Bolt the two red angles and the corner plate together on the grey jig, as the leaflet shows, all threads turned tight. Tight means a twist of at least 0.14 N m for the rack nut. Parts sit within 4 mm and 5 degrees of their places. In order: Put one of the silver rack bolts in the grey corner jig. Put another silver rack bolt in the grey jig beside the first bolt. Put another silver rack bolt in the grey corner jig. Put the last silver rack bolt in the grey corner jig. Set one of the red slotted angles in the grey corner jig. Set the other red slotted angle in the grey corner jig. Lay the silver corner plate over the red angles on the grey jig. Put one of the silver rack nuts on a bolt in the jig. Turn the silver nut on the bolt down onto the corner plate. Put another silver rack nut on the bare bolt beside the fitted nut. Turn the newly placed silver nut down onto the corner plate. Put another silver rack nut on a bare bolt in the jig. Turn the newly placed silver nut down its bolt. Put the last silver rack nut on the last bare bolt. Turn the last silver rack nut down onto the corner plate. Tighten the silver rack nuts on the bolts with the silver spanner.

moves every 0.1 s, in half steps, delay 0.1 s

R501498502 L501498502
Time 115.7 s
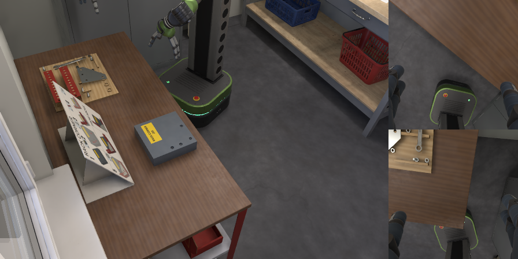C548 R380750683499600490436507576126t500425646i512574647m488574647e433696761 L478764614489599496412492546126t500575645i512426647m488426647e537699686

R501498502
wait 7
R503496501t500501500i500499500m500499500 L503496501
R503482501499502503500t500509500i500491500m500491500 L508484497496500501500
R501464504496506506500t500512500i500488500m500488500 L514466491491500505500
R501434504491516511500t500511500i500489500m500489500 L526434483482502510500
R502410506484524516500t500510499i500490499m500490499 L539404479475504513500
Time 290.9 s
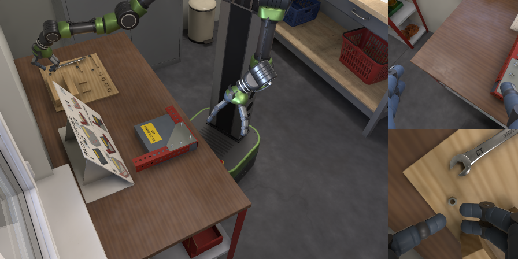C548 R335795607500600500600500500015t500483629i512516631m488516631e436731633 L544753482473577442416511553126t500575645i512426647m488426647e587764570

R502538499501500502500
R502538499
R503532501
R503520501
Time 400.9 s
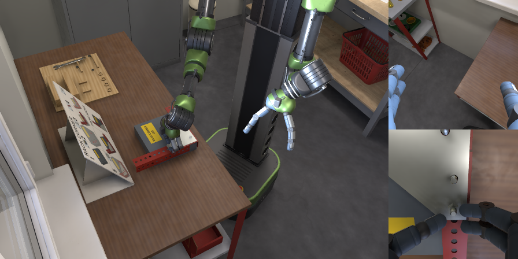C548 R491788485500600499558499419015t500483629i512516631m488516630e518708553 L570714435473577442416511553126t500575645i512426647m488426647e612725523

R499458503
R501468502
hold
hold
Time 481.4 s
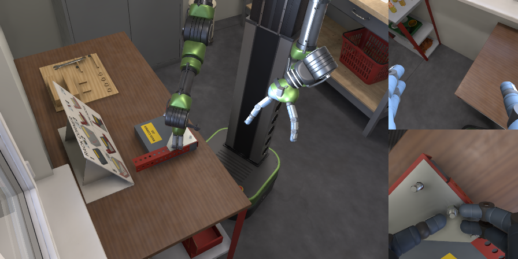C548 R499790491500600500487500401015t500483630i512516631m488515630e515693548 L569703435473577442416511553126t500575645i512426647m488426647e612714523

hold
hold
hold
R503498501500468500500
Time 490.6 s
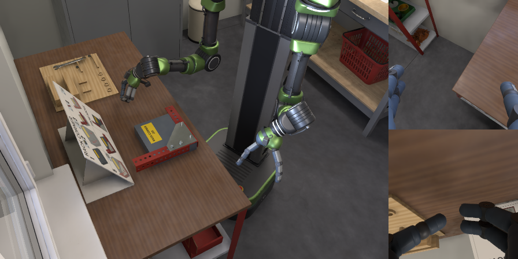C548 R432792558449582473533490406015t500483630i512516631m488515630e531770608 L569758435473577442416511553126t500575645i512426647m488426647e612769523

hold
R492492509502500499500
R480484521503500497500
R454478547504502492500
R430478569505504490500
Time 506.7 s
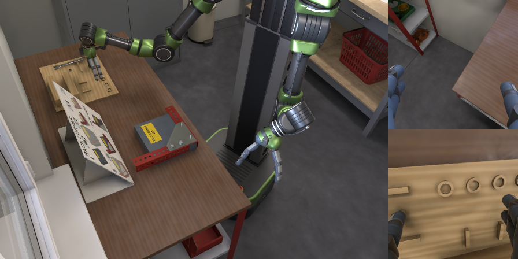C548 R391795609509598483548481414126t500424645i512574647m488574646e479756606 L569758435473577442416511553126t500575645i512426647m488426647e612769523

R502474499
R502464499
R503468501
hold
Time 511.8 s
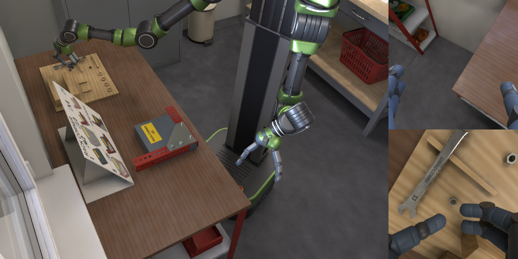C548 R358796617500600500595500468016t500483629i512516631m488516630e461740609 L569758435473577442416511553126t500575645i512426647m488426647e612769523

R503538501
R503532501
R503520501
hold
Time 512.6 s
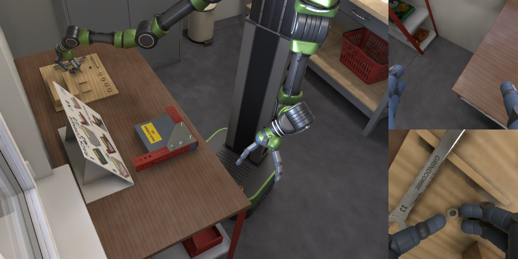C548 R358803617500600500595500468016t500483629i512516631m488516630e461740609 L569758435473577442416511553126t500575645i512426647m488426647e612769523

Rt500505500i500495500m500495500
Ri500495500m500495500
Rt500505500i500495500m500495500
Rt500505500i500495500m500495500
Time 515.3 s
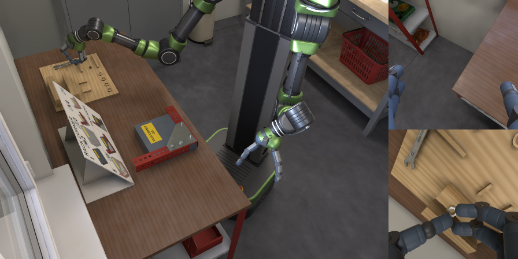C548 R372775597465593494591533475000t500490629i512511631m488504629e485759604 L569758435473577442416511553126t500575645i512426647m488426647e612769523

R599498372490492539500
R597500373492490532500
R598500377492486521500
R601500378493482511500
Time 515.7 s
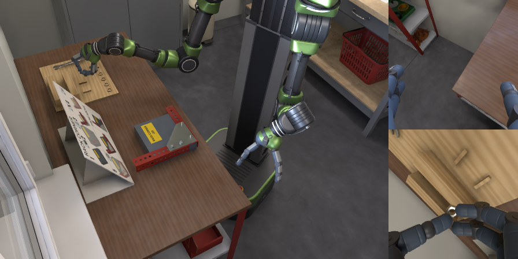C548 R386775578447584489584549476000t500490629i512511631m488504629e506767601 L569758435473577442416511553126t500575645i512426647m488426647e612769523

R605500383495478504500
R608500386496474501500
R612500393498470501500
R616500398501464502500
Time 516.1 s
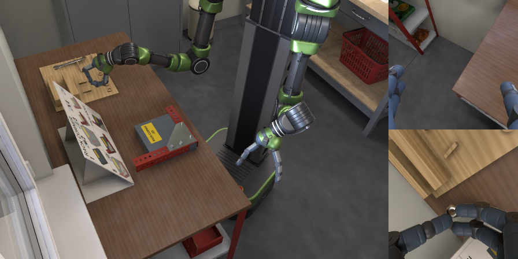C548 R402775560446582481584552484000t500490629i512511631m488504629e518770602 L569758435473577442416511553126t500575645i512426647m488426647e612769523

R620500404503460503500
R623500407507456502500
R627500412509452503500
R629500417509450503500
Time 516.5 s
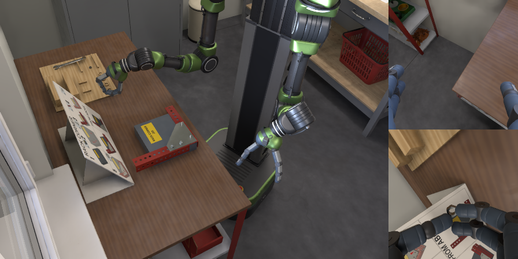C548 R420775545450582472585553503000t500490629i512511631m488504629e528770606 L569758435473577442416511553126t500575645i512426647m488426647e612769523

R627500426509448503500t500504498i500493496
R626498435507446502500
R622498443502446506500
R618500450495448510500
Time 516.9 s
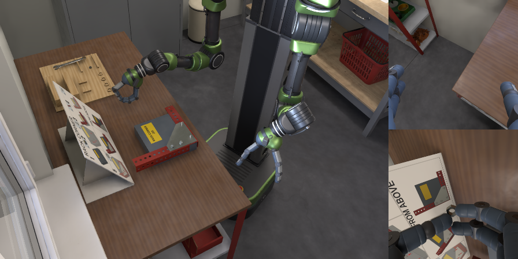C548 R439775533457582464580554528000t500490629i512511631m488504629e536770612 L569758435473577442416511553126t500575645i512426647m488426647e612769523

R612502457486452515500
R602502464480458521500
R595502469473462526500
R590502472469466527500
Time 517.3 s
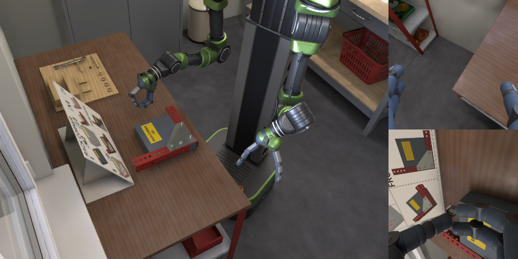C548 R456775526461576449566562542000t500490629i512511631m488504629e544768622 L569758435473577442416511553126t500575645i512426647m488426647e612769523

R592504474467468528500
R596502472469468527500
R609502466481466519500
R617500459496464508500
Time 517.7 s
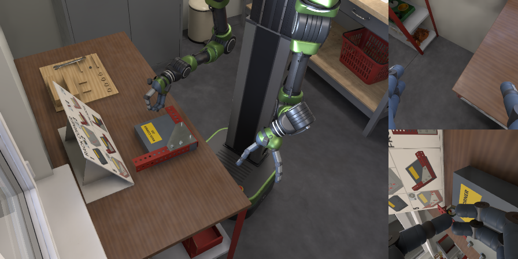C548 R469775521461561431549577541000t500490629i512511631m488504629e551764634 L569758435473577442416511553126t500575645i512426647m488426647e612769523

R615500458516468497500
R606500459530472490500
R597504462542478486500
R588508467544482486500
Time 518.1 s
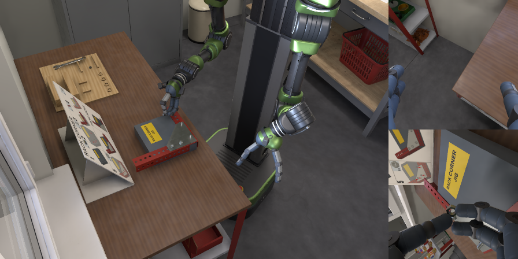C548 R486776515472566430541574554000t500490629i512511631m488504629e547762641 L569758435473577442416511553126t500575645i512426647m488426647e612769523

R572514474539488489500
R553516482531492492500
R531512492
hold
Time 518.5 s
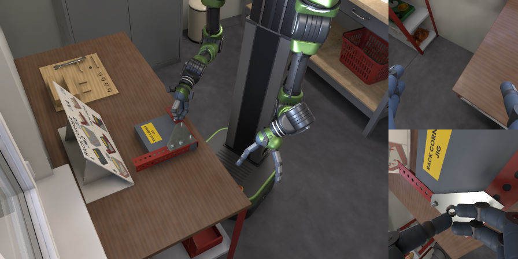C548 R497778511481580444541559570000t500490629i512511631m488504629e539765636 L569758435473577442416511553126t500575645i512426647m488426647e612769523

hold
hold
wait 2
R501500502
hold
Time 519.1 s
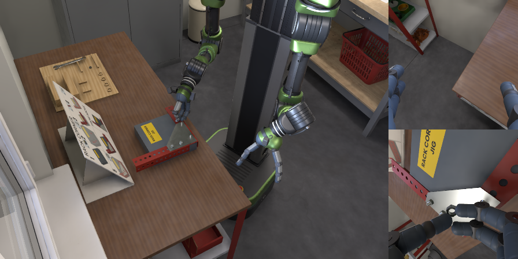C548 R498779511482582446541557572000t500490629i512511631m488504629e537766635 L569758435473577442416511553126t500575645i512426647m488426647e612769523

R499502504
hold
hold
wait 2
R501496502 L501496502
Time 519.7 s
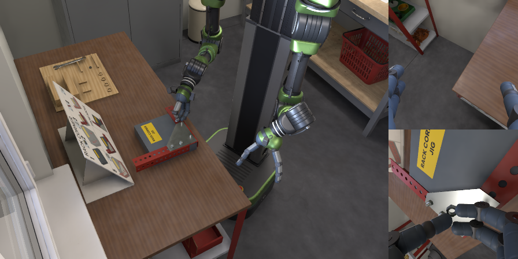C548 R498779511482582446541557572000t500490629i512511631m488504629e537766635 L569758435473577442416511553126t500575645i512426647m488426647e612769523

R501490502e499492498 L501490502e500492500
R501478502e499482498 L501478502e500480500
R501466502e500468500 L501466504e500466500
R501454502e500456500 L501454504e500454500
R501442502e499448498 L501442502e499446496
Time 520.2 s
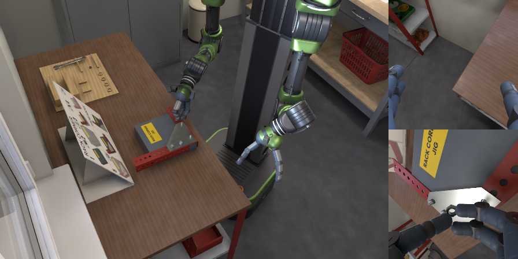C548 R498777511481582446541557572000t500490629i512511631m488504629e537764635 L569756435473577442416511553126t500575645i512426647m488426647e612767522

R501430502e499444496 L501430502e497440492
R501428502e499442496 L501428502e499438492
R501432502e499440496 L501432502e498438494
R501438502e499440498 L501438502e499440498
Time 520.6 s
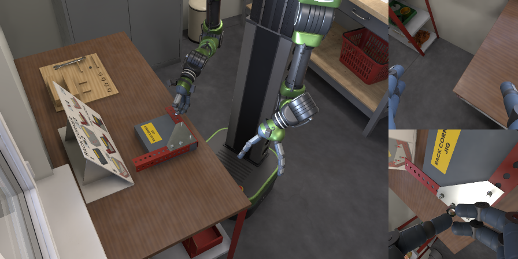C548 R498769511481582446541557572000t500490629i512511631m488504629e537756634 L569748435473577442416511553126t500575645i512426647m488426647e612759522

R503440503e500440500 L501438502e500440500
R503438503e500440500 L501438504e500440500
R503440501e500440500 L501440504e500440500
R501438502e499440498 L501438502e500440500
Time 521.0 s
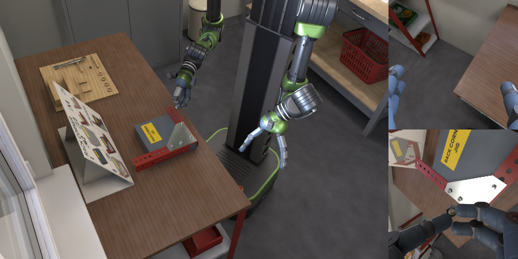C548 R498758511482582446541557572000t500490629i512511631m488504629e537747634 L569737435473577442416511553126t500575645i512426647m488426647e612750521

R501442502e499440498 L501440502e501440502
R501440502e499440498 L501438502e500440500
R501442502e500440500 L501440502e501440502
R501440502t500503499i500492495e500440500 L501440504e500440500
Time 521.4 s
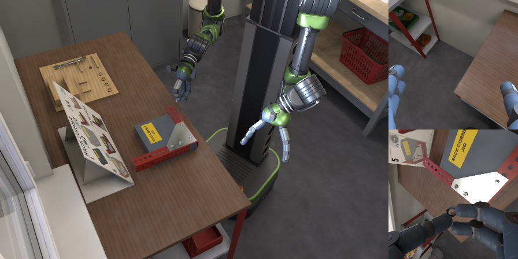C548 R498750511482582446541557572000t500490629i512511631m488504629e537738634 L569729435473577442416511553126t500575645i512426647m488426647e612741521

R501438502e500440500 L501438502e500440500
R501438502e499440498 L501438502e500440500
R501438502e499440498 L501438502e500440500
R501440502t500506497i500494498e500440500 L501440502e501440502
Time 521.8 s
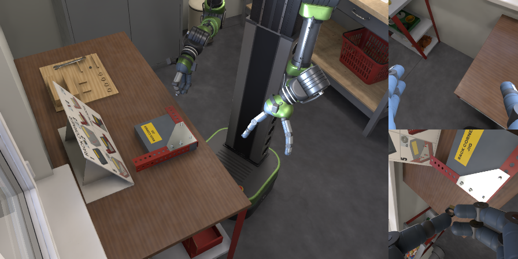C548 R498740511481582446541557572001t500489630i512509629m488504629e537729634 L569719435473577442416511553126t500575645i512426647m488426647e612732521

R501440504e500440500 L501440502e501440502
R501440504e500440500 L503440503e501440502
R501440504e500440500 L503440503e500440500
R501440502e499442498 L501440504e500440500
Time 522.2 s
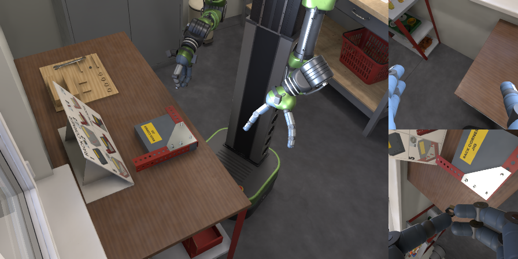C548 R498732511482582446541557572001t500489630i512510630m488504629e537720634 L569711435473577442416511553126t500575645i512426647m488426647e612723521

R501442502e500442500 L501442502e500442500
R501448502e500442500 L501448502e501442504
R501458502e501444502 L501456502e501446510
R501470502e501458504 L501468504e501460510
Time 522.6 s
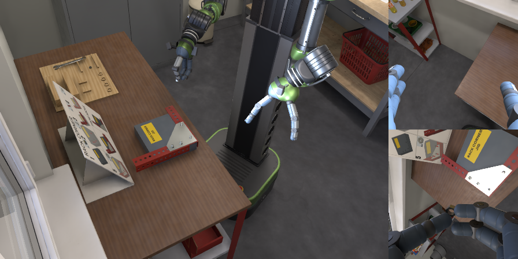C548 R498723511482582446541557572001t500490630i512510630m488504629e537711634 L569701435473577442416511553126t500575645i512426647m488426647e612714521

R501482504
hold
hold
R501496502
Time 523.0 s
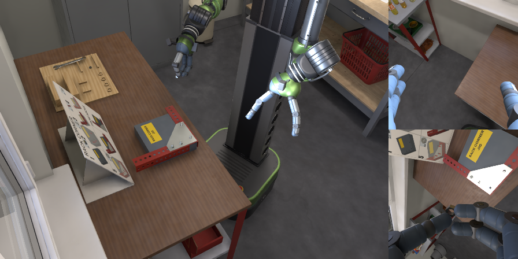C548 R498719511482582446541557572001t500490630i512510630m488504629e537706635 L569698435473577442416511553126t500575645i512426647m488426647e612709523

hold
hold
R514494491502500499500 L501498502
R529492478506498498500
R556494452511496496500
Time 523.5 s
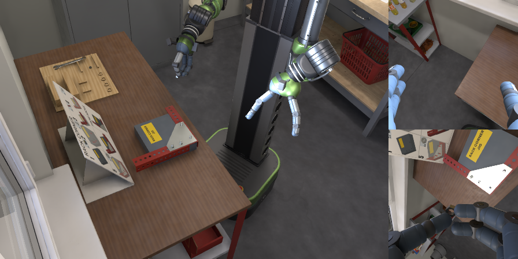C548 R499719511481582446541556572001t500490630i512510630m488504629e537706635 L569698435473577442416511553126t500575645i512426647m488426647e612709523

R577504434517496494500t500506496i500495498
R575542435521494493500
R560586451523492492500
R537622471525490492500
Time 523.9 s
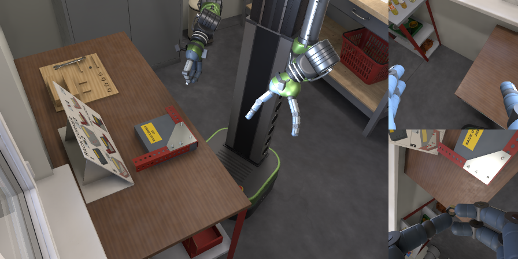C548 R509721502485587453540549577000t500490630i512511631m488504629e532708625 L569698435473577442416511553126t500575645i512426647m488426647e612709523

R520642485525490494500i500493496m500499500
R512648492529490492500
R505652496534490493500
R503652495539490491500
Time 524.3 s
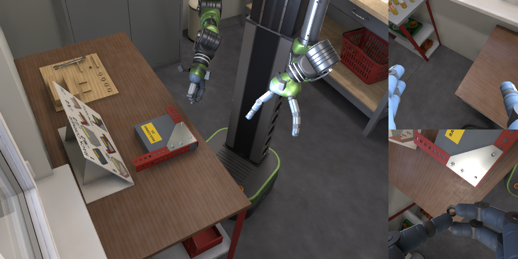C548 R512740499489592463538538584000t500490629i512511632m488504629e531709620 L569698435473577442416511553126t500575645i512426647m488426647e612709523

R503650495546490491500
R503648495547492491500
R501640496545492489500
R502618499535494493500
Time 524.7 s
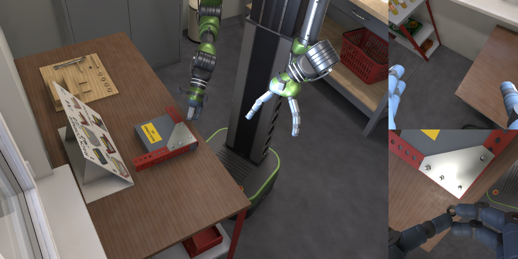C548 R513766498495599487534514593000t500490629i512511632m488504629e530710610 L569698435473577442416511553126t500575645i512426647m488426647e612709523

R501588502523496494500
R501554504
hold
hold
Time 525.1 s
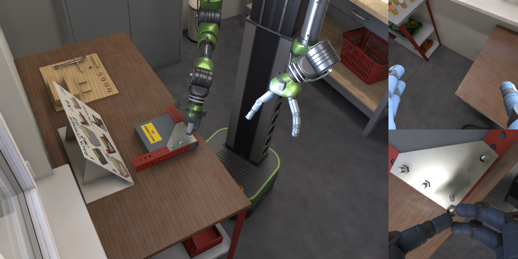C548 R513780498499600500533500595000t500490629i512511632m488504629e529710600 L569698435473577442416511553126t500575645i512426647m488426647e612709523

hold
hold
R498510501497500499500 L501498502
R497522499496500499500
R497532499
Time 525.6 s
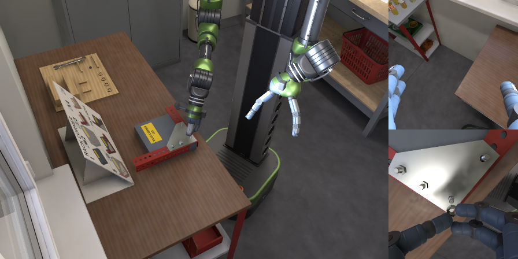C548 R513781498499600500533500595000t500490629i512511632m488504629e529710600 L569698435473577442416511553126t500575645i512426647m488426647e612709523

R498530501
R501522502
hold
R501504502
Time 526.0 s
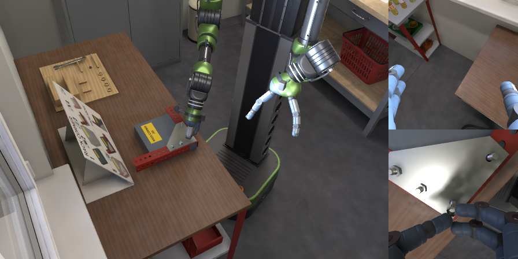C548 R513785498499600499533501595000t500490629i512511632m488504629e529710599 L569698435473577442416511553126t500575645i512426647m488426647e612709523

hold
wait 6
R501500502
R501502502498500501500
R501504502t500505498i500492495
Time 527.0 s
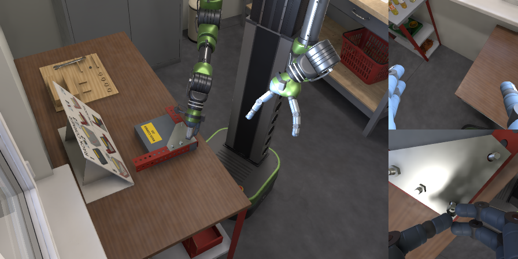C548 R513786498499600499533502595000t500490629i512511632m488504629e529710599 L569698435473577442416511553126t500575645i512426647m488426647e612709523

R501504504
R501504504
R501504502
hold
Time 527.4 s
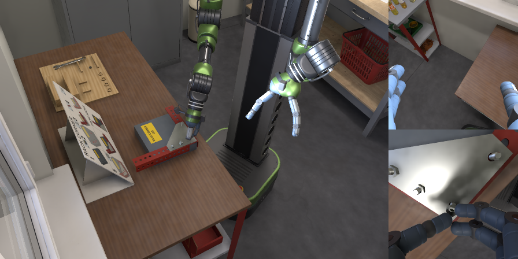C548 R513787498499600498533502595000t500490630i512510631m488504629e529710599 L569698435473577442416511553126t500575645i512426647m488426647e612709523

hold
R501500502
hold
hold
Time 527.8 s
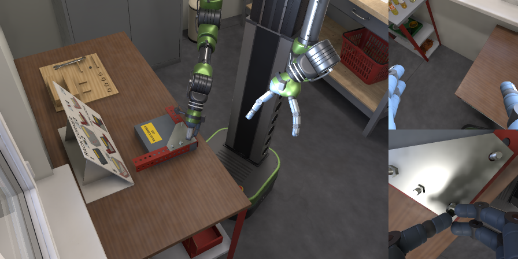C548 R513787498499600498533502595000t500490630i512510631m488504629e529710599 L569698435473577442416511553126t500575645i512426647m488426647e612709523

R501502502
R501504502
R501508502
R501508502
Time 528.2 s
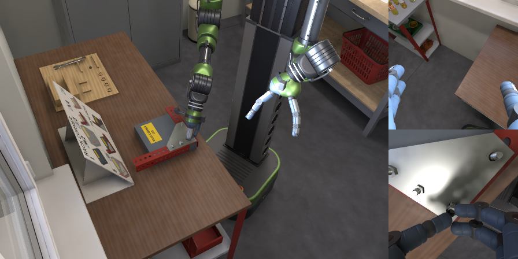C548 R513788498499600498533502595000t500490630i512510631m488504629e529710599 L569698435473577442416511553126t500575645i512426647m488426647e612709523

R501510502
R501508502
R501506502t500505496i500494497m500501500
hold
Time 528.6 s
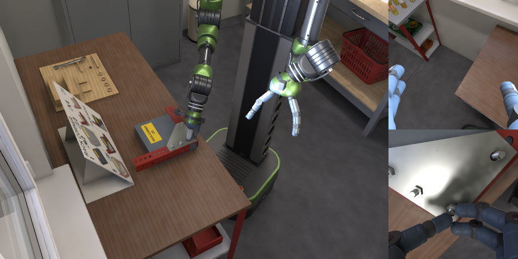C548 R513789498499600498533503595000t500490630i512511631m488504629e529710599 L569698435473577442416511553126t500575645i512426647m488426647e612709523

Ri500493497
Ri500492496
Ri500492497m500499500
hold
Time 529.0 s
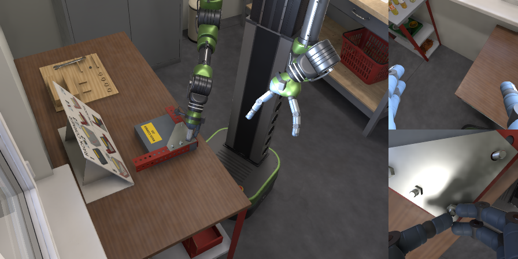C548 R513789498499600498533503595000t500491629i512511631m488504629e529710599 L569698435473577442416511553126t500575645i512426647m488426647e612709523

R501502502502506499500t500506497i500491496
R500502500502534499500t500507496i500490495m500498499
R497502499503568497500
R496502499503600497500
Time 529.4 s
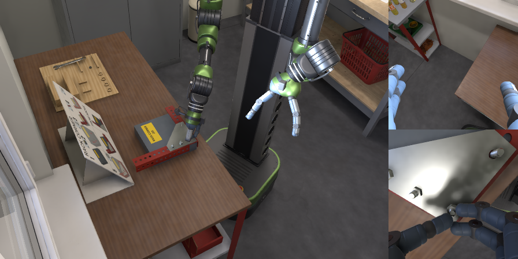C548 R513789498499600499539502592000t500491629i512512631m488503628e529710598 L569698435473577442416511553126t500575645i512426647m488426647e612709523

R493502498503628497500
R493502498502646499500
R491502499501658502500
R490502501499664503500
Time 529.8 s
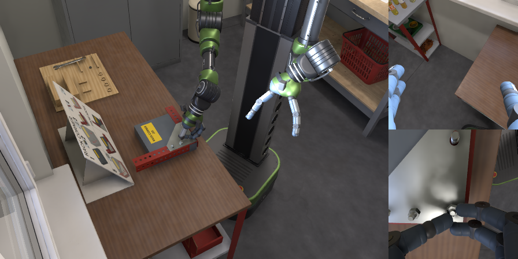C548 R512789497502600501586498551000t500491629i512512632m488502628e529708590 L569698435473577442416511553126t500575645i512426647m488426647e612709523

R491502503499666504500
R491502505501668504500
R492502507503666501500
R492502509503666501500
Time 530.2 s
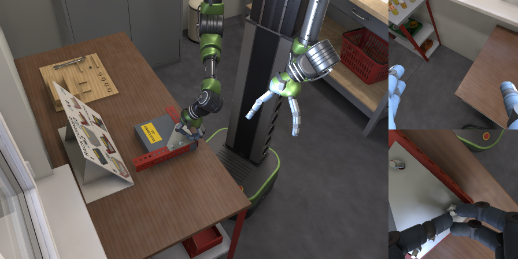C548 R511789497501600499598499479000t500491629i512511631m488502628e529704575 L569698435473577442416511553126t500575645i512426647m488426647e612709523

R495502510503666501500
R496502512504666501500
R498502513504666499500
R500502513504666499500
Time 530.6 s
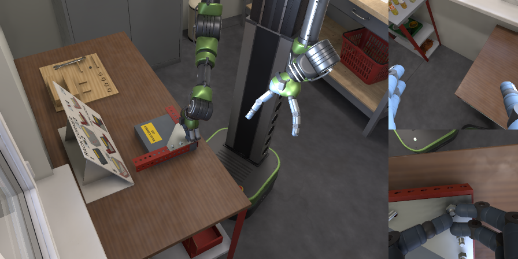C548 R509789498500600498538499408000t500491629i512511631m488502628e526698562 L569698435473577442416511553126t500575645i512426647m488426647e612709523

R502502512502666499500
R504502511501666497500
R508502510501666497500
R509502510501668497500t500507497i500489494
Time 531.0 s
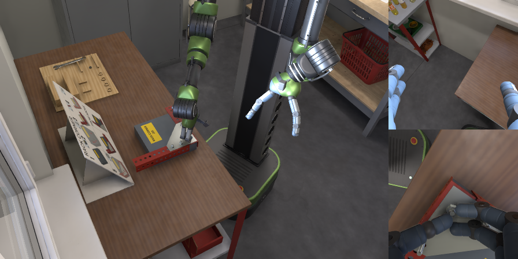C548 R509789499499600499456499410000t500491629i512511631m488502628e520697560 L569698435473577442416511553126t500575645i512426647m488426647e612709523

R511502507501668497500
R510502505499668498500
R511502503499666496500
R511502501497666497500
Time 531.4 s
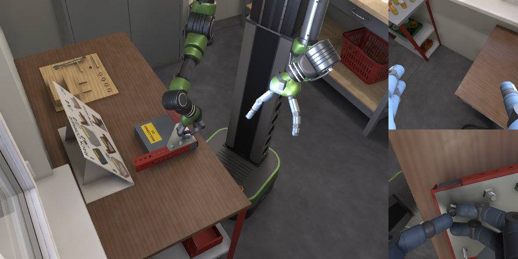C548 R510789500498600500403498475000t500491629i512511631m488502628e519702571 L569697435473577442416511553126t500575645i512426647m488426647e612709523

R510502499497666497500
R509502497497666499500
R509502495497666499500
R506502494497660499500
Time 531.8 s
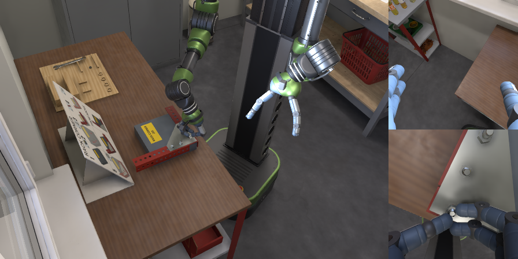C548 R512789500499600501418498557000t500491629i512511631m488502628e523707586 L570698435473577442416511553126t500575645i512426647m488426647e612709523

R504502494496646499500
R503502495496630499500
R503502495496612499500t500505498i500492496
R501502496496580499500t500501500i500498499
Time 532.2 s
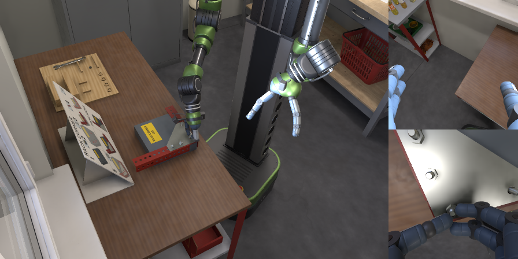C548 R513789499499600502479498598000t500491629i512511631m488502628e527709596 L570698435473577442416511553126t500575645i512426647m488426647e612709523

Rt500499500i500501500m500501500
R500502500496522501500t500497500i500502500m500503500
Rt500496500i500504500m500504500
Rt500495500i500505500m500506500
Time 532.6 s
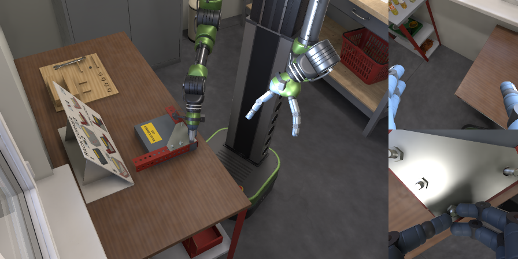C548 R513790499500600500506500600002t500489629i512513631m488504628e528710598 L569698435473577442416511553126t500575645i512426647m488426647e612709523

Rt500495500m500510501
Ri500501499m500509502
hold
R501498502500492500500t500499501m500503502
